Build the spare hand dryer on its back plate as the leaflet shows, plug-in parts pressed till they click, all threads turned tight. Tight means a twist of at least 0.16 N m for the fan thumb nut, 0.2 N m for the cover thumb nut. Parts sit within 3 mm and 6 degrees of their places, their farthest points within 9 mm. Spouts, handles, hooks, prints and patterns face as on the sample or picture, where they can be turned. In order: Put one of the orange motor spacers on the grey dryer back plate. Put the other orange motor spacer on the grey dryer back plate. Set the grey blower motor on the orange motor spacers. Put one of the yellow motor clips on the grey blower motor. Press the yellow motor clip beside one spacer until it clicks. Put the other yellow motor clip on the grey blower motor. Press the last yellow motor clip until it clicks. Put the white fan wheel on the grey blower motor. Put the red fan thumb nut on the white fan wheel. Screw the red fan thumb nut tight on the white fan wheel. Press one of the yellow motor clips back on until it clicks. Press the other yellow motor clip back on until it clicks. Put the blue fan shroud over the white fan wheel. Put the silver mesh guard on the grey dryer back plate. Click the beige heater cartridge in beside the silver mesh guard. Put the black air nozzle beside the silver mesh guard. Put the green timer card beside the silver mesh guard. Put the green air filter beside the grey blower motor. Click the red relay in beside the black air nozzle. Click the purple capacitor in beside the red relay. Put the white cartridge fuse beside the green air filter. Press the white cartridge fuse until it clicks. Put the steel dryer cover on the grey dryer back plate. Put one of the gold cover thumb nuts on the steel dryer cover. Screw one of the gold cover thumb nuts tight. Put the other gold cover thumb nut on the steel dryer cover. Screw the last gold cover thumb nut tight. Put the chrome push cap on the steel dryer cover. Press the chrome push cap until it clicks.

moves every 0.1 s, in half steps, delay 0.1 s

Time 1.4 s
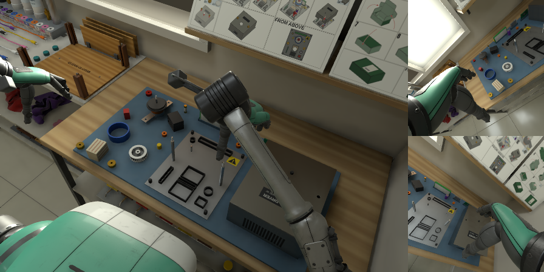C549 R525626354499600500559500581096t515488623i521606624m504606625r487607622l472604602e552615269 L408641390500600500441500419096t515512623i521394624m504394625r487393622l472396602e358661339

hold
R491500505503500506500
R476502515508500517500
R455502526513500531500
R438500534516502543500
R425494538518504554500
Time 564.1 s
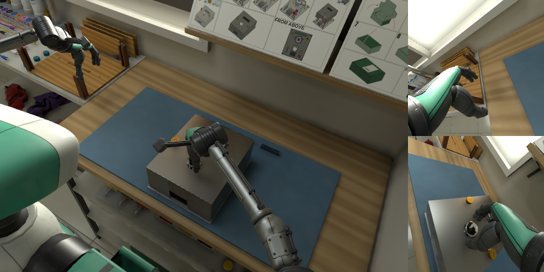C549 R503672374500600499485501599056t515511624i524582625m506582625r490540566l478539560e542626273 L409665463501600500472500404078t514500624i524406625m507406626r490460566l478461560e333624389

R500510500
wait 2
Rt500503500i500497500m500497500
Rt500505500i500495500m500495500
Rm500495500
Rt500504500i500495500m500495500
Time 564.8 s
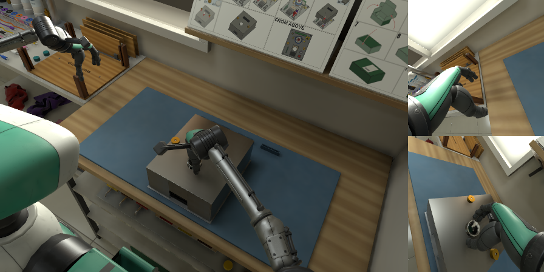C549 R503674374500600500485500599050t515514624i524579625m506579626r490540566l478539560e542627273 L409664463501600500472500404078t515500624i524406625m507406626r490460566l478461560e333624389

Rt500504500i500495500m500495500
Rt500504500m500495500
Rt500504500i500496500m500495500
Rt500504500i500495500m500499500
Rt500504500i499499500
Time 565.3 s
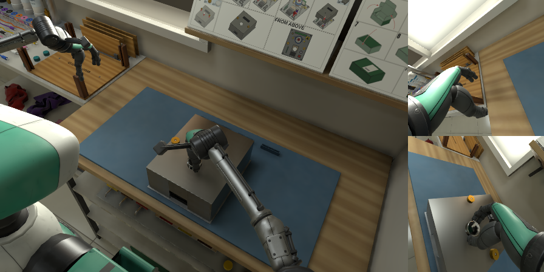C549 R503674374500600500485500599038t515520625i524573625m506573626r490540566l478539560e542627273 L409665463501600500472500404078t515500624i524406625m507406626r490460566l478461560e333624389

Rt500502499m500497499r500500499
Rt500507498i499497499m500494498r500500498l501500498
Rt501511498i499494499m500492498r500500497
Rt501512498i500493499r500500497l501500497
Rr500500497l501500497
Rt500512498r500500497
Rr500500497l501500498
Ri499494499m499492498r500500497l500500498
hold
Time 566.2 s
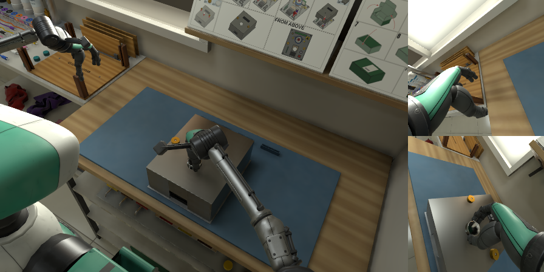C549 R503674374500600500486500599036t515521624i524572625m506572626r490540560l479539554e542627273 L409665463501600500472500404078t515500624i524406625m507406626r490460566l478461560e333624389

R501498499r500501497l500500498
R501496499
hold
Rr499501498l500501499
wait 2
Rt500506499i499497499m500496499
Rt499500500i500499500m500499500r501500501l500499501
Rt500499500i500501500m500501500
Rt500498500i500502500m500502500
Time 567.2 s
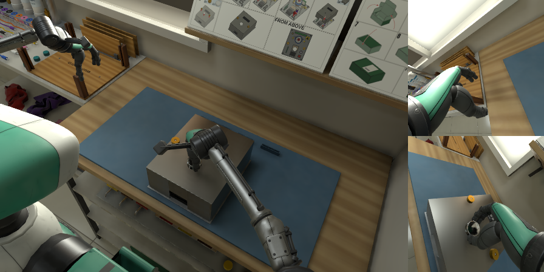C549 R503673374500600500485500599038t515520624i524573625m506573626r490541557l478540552e542627273 L409665463501600500472500404078t514500624i524406625m507406626r490460566l478461560e333624389

R499500499t500498500i500502500m500502500
Rt500497500i500503500m500503500
Rt500496500i500504500m500505500r499499502l501500502
R500500500m500504499l501499502
Rr500499506l501500505
R500498500t500498500i500502500
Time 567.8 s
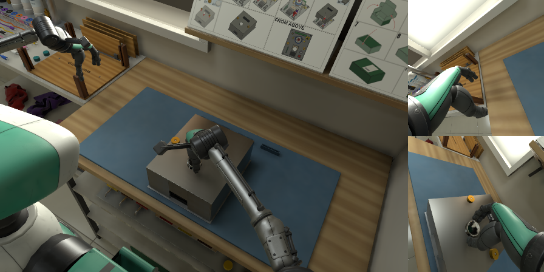C549 R503673374500600500486500599048t515515624i524578625m506579625r490540560l479539555e542627273 L409665463501600500472500404078t515500624i524406625m507406626r490460566l478461560e333624389

R499488499t500494500i500506500m500506500r500500504l500500502
R500476497r500500502l500500502
R504454496r500500502e496482493
R510438488m500501500
R529438467
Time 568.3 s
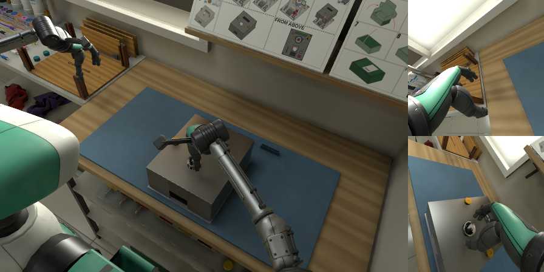C549 R504665373500600500485500599059t515510624i524584625m506584625r491540565l479539559e541624272 L409665463501600500472500404078t515500624i524406625m507406626r490460566l478461560e333624389

R550452442
R561462428
R563468427
R557472435
R548474443
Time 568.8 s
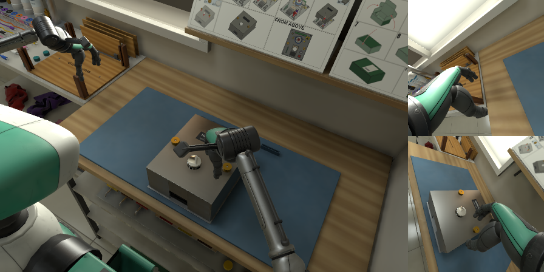C549 R517655358500600500486500599059t515510624i524584625m506584625r491540566l479539559e541629257 L410664462501600500472500404078t514500624i524406625m507406626r490460566l478461560e333624389

R535482458
R522490474
R510496488
hold
hold
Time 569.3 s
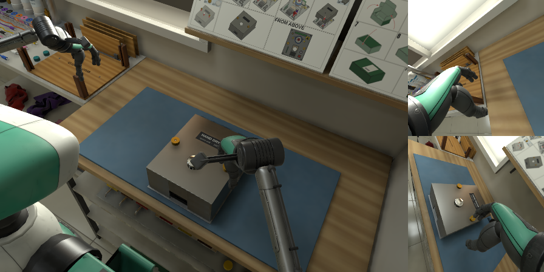C549 R524652350500600500485500599059t515510624i524584625m506584625r491540566l479539559e539634249 L409665463501600500472500404078t515500624i524406625m507406626r490460566l478461560e333624389

hold
hold
hold
hold
hold
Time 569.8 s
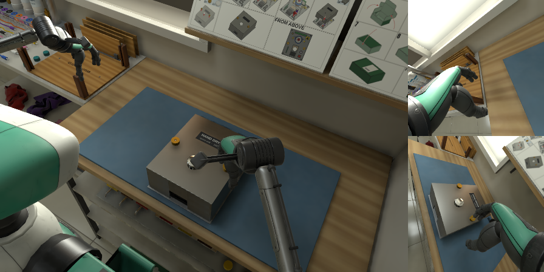C549 R524652350500600500485500599059t515510624i524584625m506584625r491540566l479539559e539634249 L409665463501600500472500404078t514500624i524406625m507406626r490460566l478461560e333624389

hold
hold
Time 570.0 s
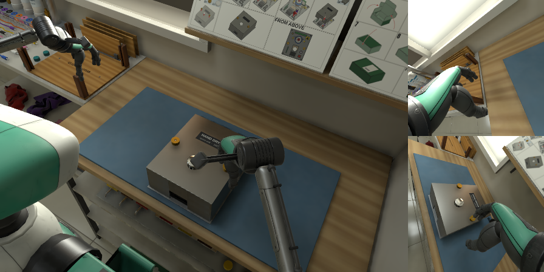C549 R524652350500600500485500599059t515510624i524584625m506584625r491540566l479539559e539634249 L409665463501600500472500404078t515500624i524406625m507406626r490460566l478461560e333624389

R500498500
hold
hold
hold
R500500500
done
